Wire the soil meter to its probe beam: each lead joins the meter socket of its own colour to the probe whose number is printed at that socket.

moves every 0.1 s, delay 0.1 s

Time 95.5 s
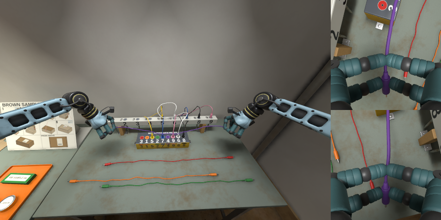C536 R580605359455589510522500598000t519495608i519507608m481510607r481489607e619549278 L433602355537592514534501406000t519505608i519494608m481489607r481511607e388546275

R478461525506510521500 L496451539507491483500
R476468530507510521500 L496458546508491484500
R474477533508510521500 L496466551508492484500
R471484534508510520500 L498472554509492484500
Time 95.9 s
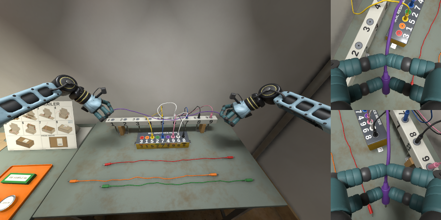C536 R571590370435572524535500594000t519495608i519507608m481510607r481489607e617549280 L432584371554580527545500411000t519505608i519494608m481489607r481511607e393544280

R464489532509511520500 L505476553510492484500
R456491527510512519500e494509509 L514478550510492484500
R449493518511512519500e498509503 L524481540511493484500
R445494509511513518500 L532483530511493484500
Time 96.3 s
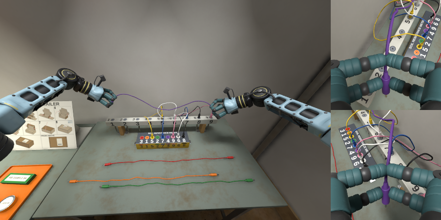C536 R559587379425555537545500589000t519495608i519507608m481510607r481489607e616552282 L435576387564567538551500414000t519505608i519494608m481489607r481511607e401546288

R443496499511513517500 L538487518512493484500
R442496492511514517500 L542488510512493484500
R442498487512515515500 L544490503512493484500e487510491
R442498484512516515500 L546492498512493485500e487510491
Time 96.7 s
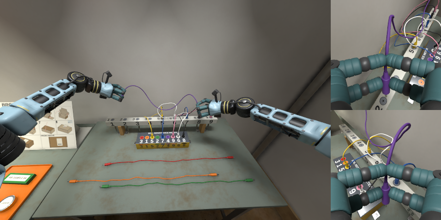C536 R540584380424534555558500581000t519495608i519507608m481510607r481489607e616555282 L447571395571549551558501419000t519505608i519494608m481489607r481511607e403549290

R442500481512517513500 L547495495512493485500
R442503480512517512500 L548499493512492485500
R444508479511518510500 L547504492512491486500
R447515480510520508500 L544511492512489487500
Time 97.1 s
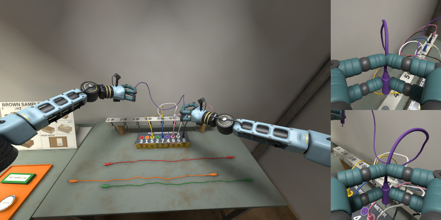C536 R521584375433515572573500568000t519495608i519507608m481510607r481489607e614556285 L463569395572529563565501424000t519505608i519494608m481489607r481511607e399553287

R455526481509521506500 L538522492511487489500
R464537482508522505500 L531534492510486491500
R477547486507523504500e453540526 L520545492509484493500
R487553490506524502500 L512551493508483494500
